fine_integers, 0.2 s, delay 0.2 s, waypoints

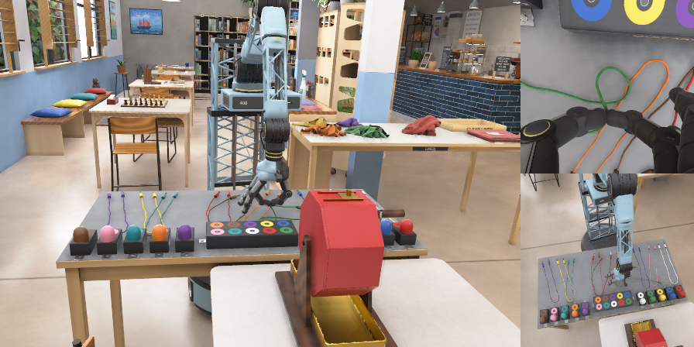R 696 -89 59, -5 -1 -100, -15 -99 1, 0, tips 0 -12 158, 30 94 176, 0 7 161, -30 102 174. Base. Camera 1984 -549 614, -91 29 -31, 30 95 4
69599,-8909,5917,31203,-2398,-743,0,0,-1229,15795,3034,9431,17632,0,671,16066,-3034,10193,17396,0,0,0

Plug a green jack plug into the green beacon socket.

68966,-12156,1306,31130,-2540,-882,0,0,-612,15444,3034,9516,17602,0,-547,15339,-3034,10775,16998,0,0,-8
